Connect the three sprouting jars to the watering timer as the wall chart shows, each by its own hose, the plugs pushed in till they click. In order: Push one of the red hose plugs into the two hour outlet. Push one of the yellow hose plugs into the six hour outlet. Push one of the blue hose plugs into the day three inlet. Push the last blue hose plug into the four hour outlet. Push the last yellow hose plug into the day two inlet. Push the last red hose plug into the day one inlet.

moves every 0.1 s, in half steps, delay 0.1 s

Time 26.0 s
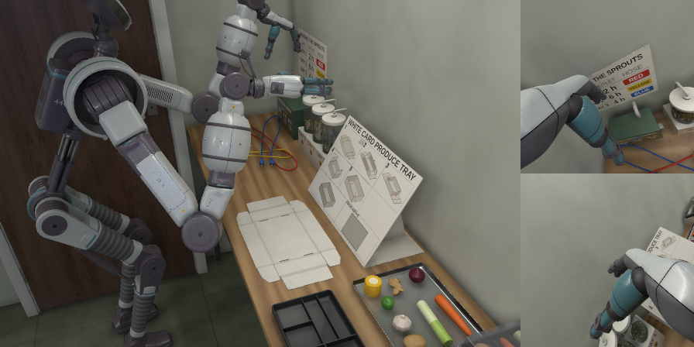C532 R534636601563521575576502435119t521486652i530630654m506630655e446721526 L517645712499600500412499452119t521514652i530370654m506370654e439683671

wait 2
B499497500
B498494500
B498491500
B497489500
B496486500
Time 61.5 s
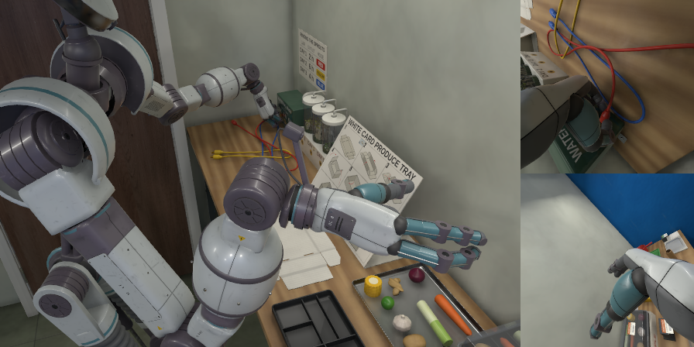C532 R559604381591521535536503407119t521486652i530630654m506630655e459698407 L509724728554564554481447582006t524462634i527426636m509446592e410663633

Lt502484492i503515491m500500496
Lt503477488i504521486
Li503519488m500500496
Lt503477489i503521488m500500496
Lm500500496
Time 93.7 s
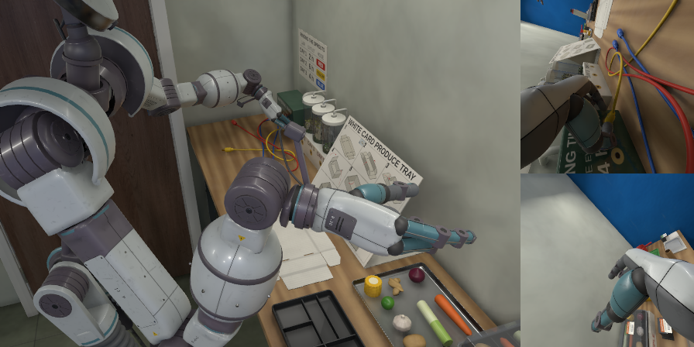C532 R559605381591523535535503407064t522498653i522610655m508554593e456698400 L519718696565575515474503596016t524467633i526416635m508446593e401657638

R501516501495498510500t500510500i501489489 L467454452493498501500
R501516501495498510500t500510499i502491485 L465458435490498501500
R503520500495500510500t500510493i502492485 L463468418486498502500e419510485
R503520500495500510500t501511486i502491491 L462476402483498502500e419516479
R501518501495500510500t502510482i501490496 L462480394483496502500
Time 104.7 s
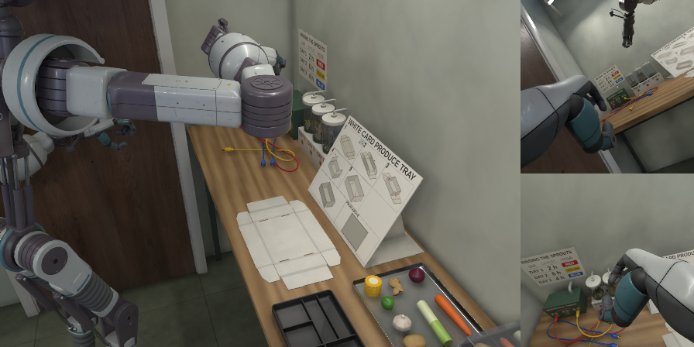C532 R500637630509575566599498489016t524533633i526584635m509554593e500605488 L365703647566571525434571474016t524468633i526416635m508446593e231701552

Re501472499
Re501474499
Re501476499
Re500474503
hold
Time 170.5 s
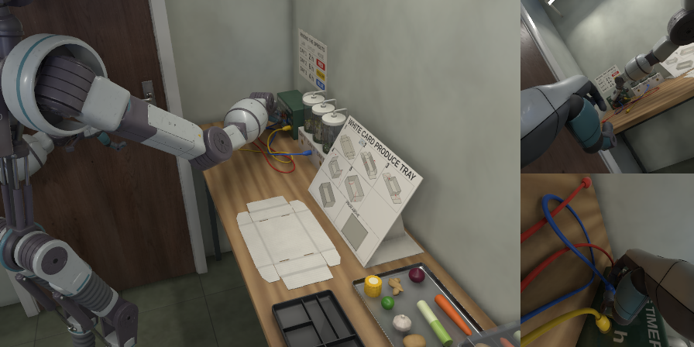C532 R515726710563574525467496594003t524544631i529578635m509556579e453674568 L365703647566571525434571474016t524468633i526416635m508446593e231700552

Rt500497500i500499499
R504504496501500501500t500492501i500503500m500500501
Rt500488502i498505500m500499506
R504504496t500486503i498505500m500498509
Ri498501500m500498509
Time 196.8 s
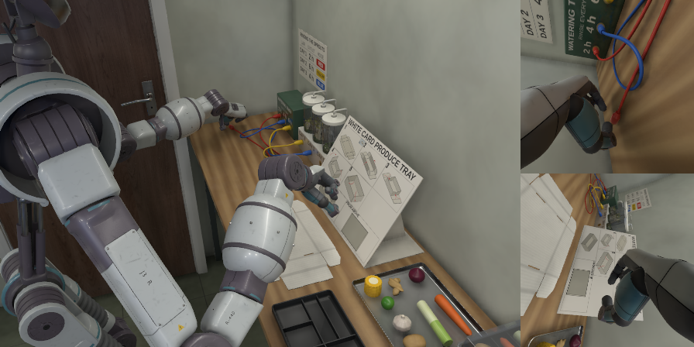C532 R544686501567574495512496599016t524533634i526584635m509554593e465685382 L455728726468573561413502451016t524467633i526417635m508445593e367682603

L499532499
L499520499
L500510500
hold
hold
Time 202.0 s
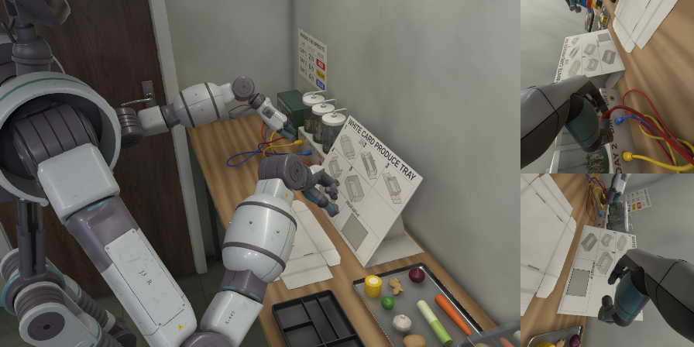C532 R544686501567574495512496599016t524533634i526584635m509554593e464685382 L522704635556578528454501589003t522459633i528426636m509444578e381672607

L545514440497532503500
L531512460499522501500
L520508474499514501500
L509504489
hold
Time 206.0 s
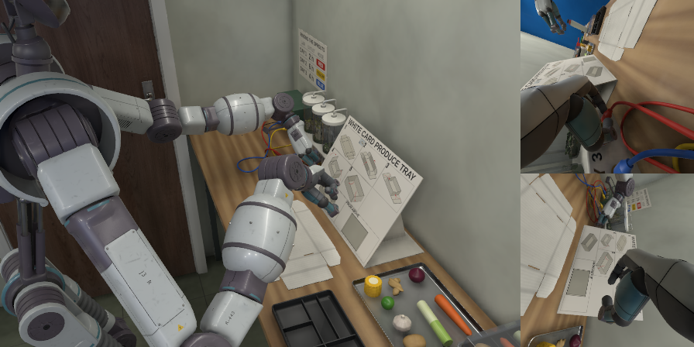C532 R544685501567574495512496599016t524533634i526584635m509554593e464685382 L542723619556583506485503599004t528460633i527427635m509444578e413661596

hold
hold
hold
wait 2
L507498502
L510496502
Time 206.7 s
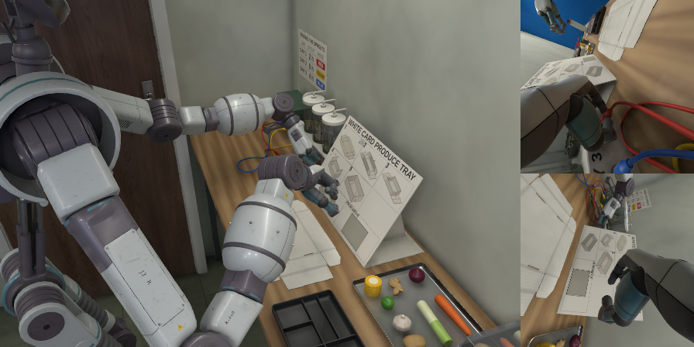C532 R544686501567574495512496599016t524533634i526584635m509554593e464685382 L542724619556583506485503599004t528460633i527427635m509444578e413661595

L517496504
L524498505t500477488
L525498504
L525496504
L518498502
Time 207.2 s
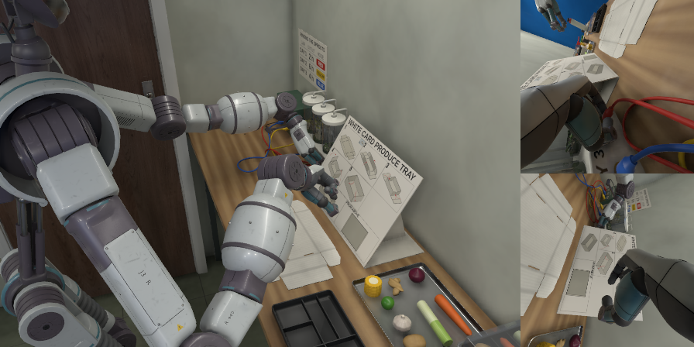C532 R544685501567574495512495599016t524533634i526584635m509554593e464685382 L545723619556583506484503599002t530458632i527427635m509444578e417657594

hold
hold
hold
hold
hold
hold
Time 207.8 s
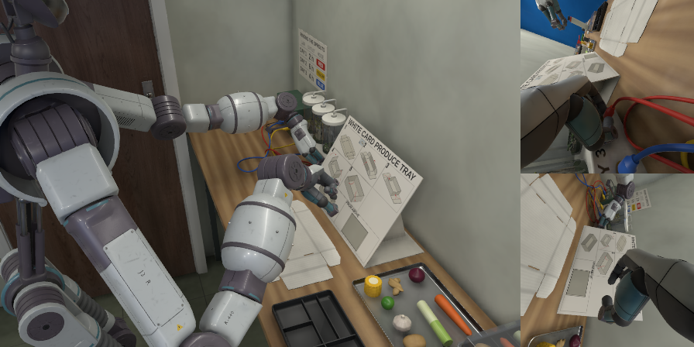C532 R543685501567574495512495599016t524533634i526584635m509554593e464685382 L545723620556582507483503599002t530458632i527427634m509444578e417658594

L507500499
L503502497t497484492i503516491
Lt499494498i501506498
Lt501500500i500501500
Lt500501500i500499500
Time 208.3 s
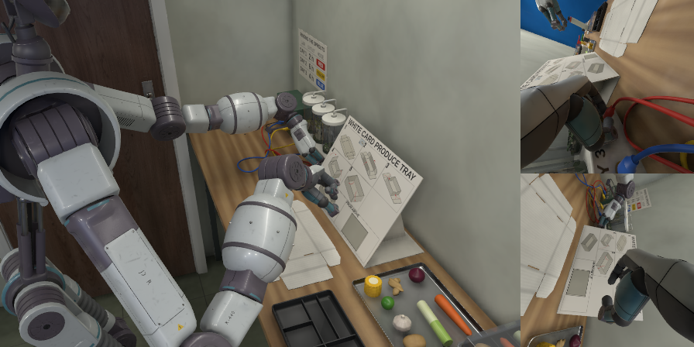C532 R544686501567574495512496599016t524533634i526584635m509554593e464685382 L545723619556582507484503599004t531460633i527427635m509444578e416658594

hold
Lt499500500i500499500
Lt500502500i500497500
Lt498507501i499491500m500502504
Lt495508501i499491500m500501507
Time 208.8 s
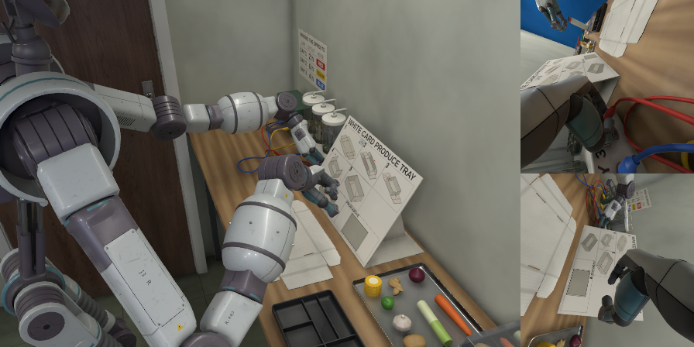C532 R544686501567574495512496599016t524533634i526584635m509554593e464685382 L545723619556583506484503599009t531463633i527422635m509445579e417658594

Lt492508501i499495500m500501513
L501500501501502499500t491507500m500500512
L497500503503502492500t490506500
L493500501505502485500t490506501m500499502
L487500501504502480500t490505501
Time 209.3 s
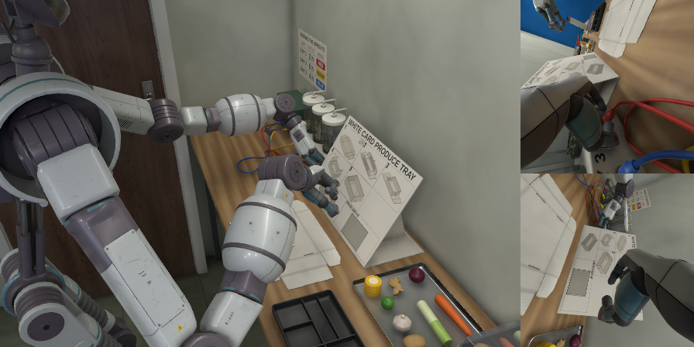C532 R544686501567574495512495599016t524533634i526584635m509554593e464685382 L544724618560580508483502599017t525468632i526417635m509446593e411663595

L486496499504502480500t492504501
L490496498503502486500t495502500
Lt498500500
Lt503497500
Lt506495500
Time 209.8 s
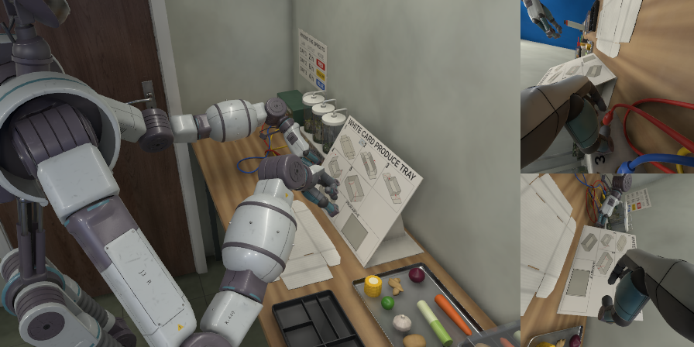C532 R544686501567574495512496599016t524533634i526584635m509554593e464685382 L542723618567573510484501599019t519471633i526417635m509445593e404669595

hold
Lt503497500
L500506506
L500510508t501500500i500501500
L498510507t500497500i500504500
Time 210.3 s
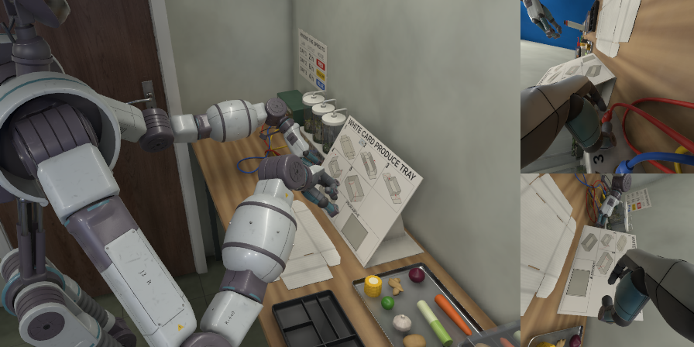C532 R544686501567574495512496599016t524533634i526584635m509554593e464685382 L542724619567573510485501599015t524467633i526417635m509445593e405669595

Lt500496500
Li501504500
L500498500t500497500i500504500
Lt500498500i500504501
Lt500498500i500504501
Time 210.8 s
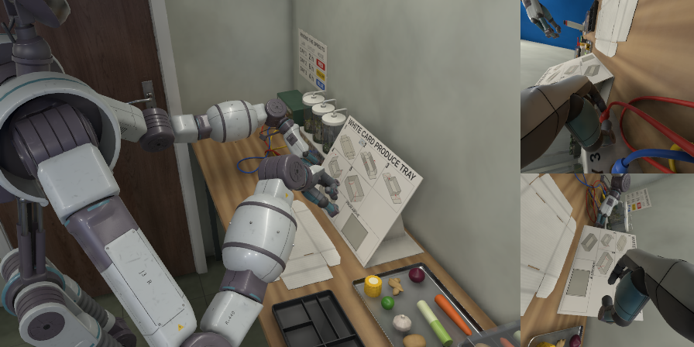C532 R544686501567574495512496599016t524533634i526584635m509554593e464685382 L542724619567573510485501599007t524462633i526424635m509445593e405669595

Lt500502500i501505500
Lt500501499i500501499
Lt501492496i502508495m500500498
Lt502482492i503516491m500501496
Lt503476489i504521487
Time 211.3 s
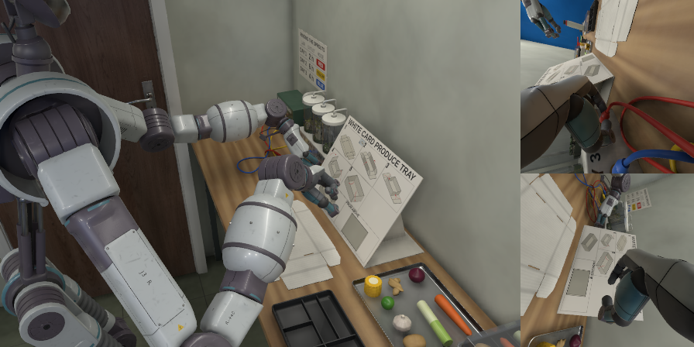C532 R544686501567574495512496599016t524533634i526584635m509554593e464685382 L542724619567573510485501599004t524461632i527427634m509445591e405669595

Lm500500496
Lt503477489i504522487m500500496
Lm500500496
Lm500500496
Lt503479490i503521487m500500496
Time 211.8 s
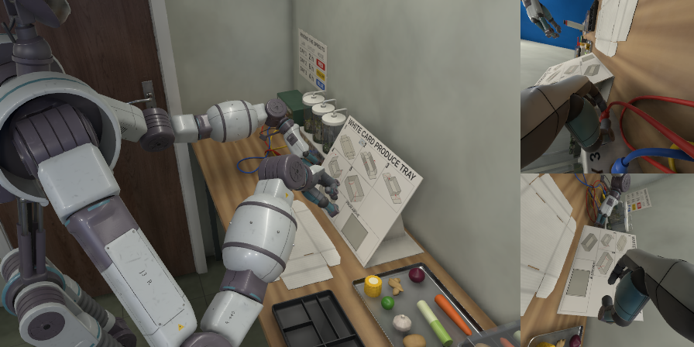C532 R544686501567574495512496599016t524533634i526584635m509554593e464685382 L542724620567573510484501599002t524459632i528427635m509446584e405669595

Lm500500496
Lm500500496
Lt503483492i503517490m500500496
Lt503487495i502514493m500499497
L501498499t503491497i502511495m500499498
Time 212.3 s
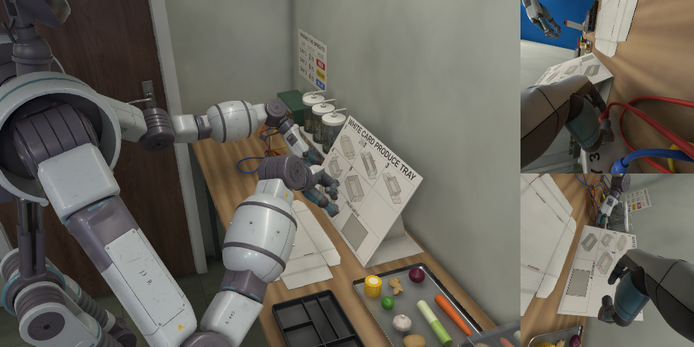C532 R544686501567574495512496599016t524533634i526584635m509554593e464685382 L542724619567574510485501599003t523460632i527427635m509445578e405669595

L504498496m500498499
L507498496t502488495i502513493m500499500
L513500496t502485493i503515491
L520500498t502482492i504517490m500500501
L524498500t502480491i504519489
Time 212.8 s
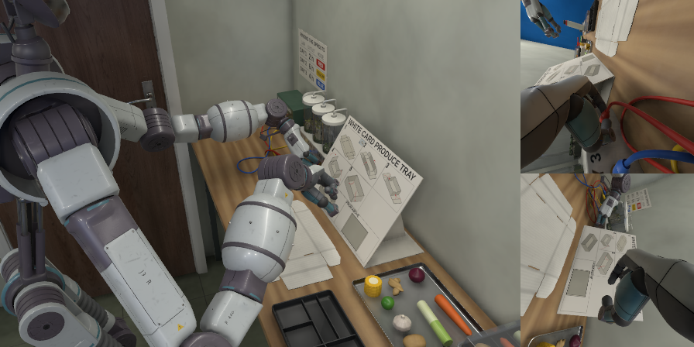C532 R544686502567574495512496599016t524533634i526584635m509554593e464685382 L543724619567574510485501599004t526460632i527428635m509444578e406668595

L528498501t501478490i504520488
L530498503t501477489i505521487
hold
L527498503i504521488
hold
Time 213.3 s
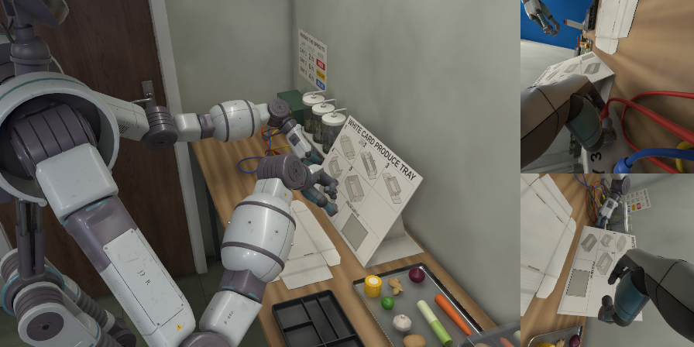C532 R544685501567574495512496599016t524533634i526584635m509554593e464685382 L545725619567573510484501599002t529459631i527428633m509444578e409667594

hold
L511494501
L507494499
L504496499
L503498497t499483493i503516492
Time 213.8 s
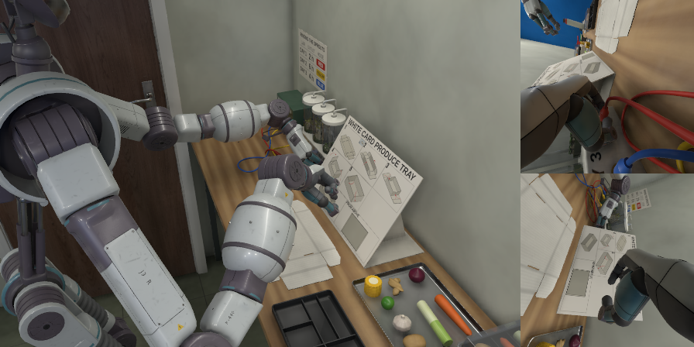C532 R544685501567574495512496599016t524533634i526584635m509554593e464685382 L545725619567573510484501599002t528459631i527428634m509444578e408667594

Lt500494498i501506498
Lt501500500i500501500
Lt500501499i499500499
Lt500500499i500499499
Lt500500499
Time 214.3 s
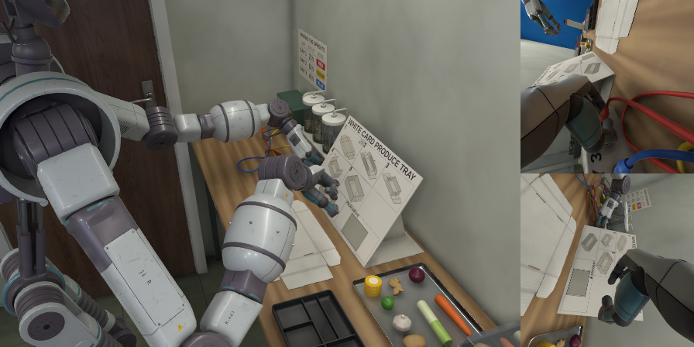C532 R544686501567574495512496599016t524533634i526584635m509554593e464685382 L545725619567573510485501599006t529462632i527427634m509444578e408667594

Lt500502500i500497500
Lt498507502i498491500m500501504
Lt496508503i498491501m500502509
Lt494507502i499494501m500502509
Lt493506501m500501509
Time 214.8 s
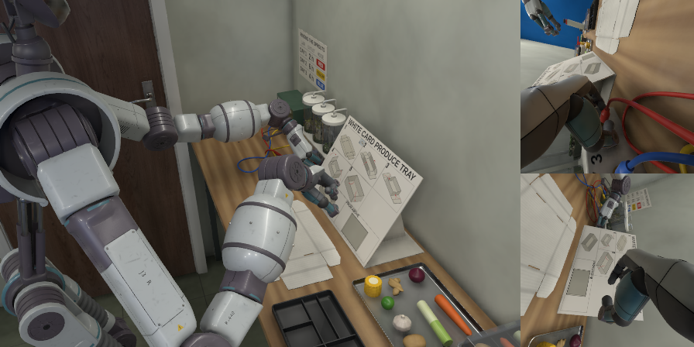C532 R544686501567574495512496599016t524533634i526584635m509554593e464685382 L545725618567573510484501599015t528467633i526418635m509446586e408667594

L497498503t493505500m500500506
L493498501t493505500m500499504
L489498499m500499502
L489500497t496502500
Lt498500500m500500501
